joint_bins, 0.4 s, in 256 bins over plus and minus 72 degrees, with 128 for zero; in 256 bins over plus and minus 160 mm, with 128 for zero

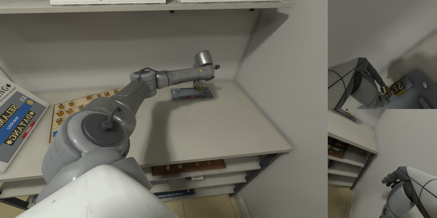R joints 8 37 9 144 52 -104 12, 468 -333 911, 0 0 -100, 91 42 0, 104, tips 9 -10 133, 25 112 135, 6 113 135, -11 113 131. L joints 53 54 -48 69 37 -80 79, 772 533 867, -1 -1 -100, -58 -82 1, 10, tips 16 -33 134, 17 -69 135, 7 -49 67, -11 -47 60. Torso joints 670. Base. Head 50 43. Camera 109 63 1373, 47 56 -68, 77 -64 0

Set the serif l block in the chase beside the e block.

128 128 128 128 128 128 128 255 128 128 128 128 128 128 128 128 128 128 128 128 128 127 128 126 128 129 127 0 128 128 128 128 128 128 128 128 128 128 128 128 128 128 128 128 128 128
